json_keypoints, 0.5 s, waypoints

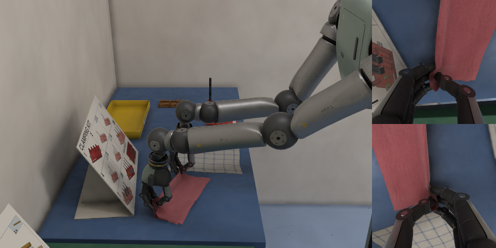R 631 -145 881, 10 1 -99, 95 -31 9, 0, tips 0 -5 143, 23 2 144, 0 12 148, -23 1 144. L 698 63 883, 11 -2 -99, -94 32 -11, 0, tips 0 9 142, 23 -1 144, 0 -8 147, -23 -1 144. Base. Camera 518 1167 1699, 6 -90 -43, -100 -6 -2
{"right": {"points": [619.0, -147.1, 1000.7, 621.8, -142.4, 880.4, 640.7, -148.6, 882.2], "thumb": [0.0, -5.2, 143.1], "index": [23.0, 1.8, 144.4], "middle": [0.0, 12.1, 147.5], "ring": [-23.0, 1.4, 144.0]}, "left": {"points": [685.3, 66.0, 1002.5, 689.0, 66.3, 882.2, 707.8, 59.8, 884.4], "thumb": [0.0, 9.2, 142.5], "index": [23.0, -1.1, 144.2], "middle": [0.0, -7.9, 146.9], "ring": [-23.0, -1.1, 144.2]}, "base": [0.0, 0.0, 0.000]}

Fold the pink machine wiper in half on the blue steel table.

{"right": {"points": [622.0, -147.7, 1004.1, 602.2, -135.6, 881.6, 666.1, -156.6, 887.9], "thumb": [0.0, -38.1, 145.0], "index": [23.0, 29.2, 147.5], "middle": [0.0, 30.2, 147.2], "ring": [-23.0, 32.0, 147.0]}, "left": {"points": [688.2, 65.8, 1005.1, 670.2, 73.5, 882.2, 732.3, 52.2, 889.5], "thumb": [0.0, 35.8, 144.5], "index": [23.0, -31.3, 146.8], "middle": [0.0, -29.5, 146.5], "ring": [-23.0, -31.8, 146.8]}, "base": [0.1, 0.0, 0.000]}
